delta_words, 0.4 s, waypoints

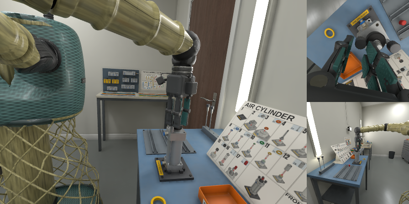R 88 157 439, 0 100 0, 71 0 70, 29. Base. Camera 376, 1 22 97, 100 -6 0

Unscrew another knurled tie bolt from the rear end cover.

R left 5 near 3 cw 16 close 3 B500500500
